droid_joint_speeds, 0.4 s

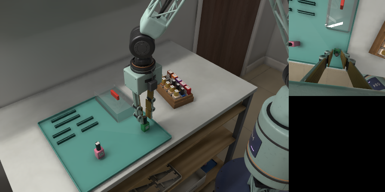R joints -8 27 122 0 31 50, 639 84 89, 0 0 -100, -67 -74 0, 36. Torso joints 23. Base. Camera 528 831 827, 11 -76 -64, -99 -13 -2

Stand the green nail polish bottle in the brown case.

[0.00, 0.00, 0.00, 0.00, 0.00, 0.00, 0.94, 0.000, 0.000, 0.000, 0.000]
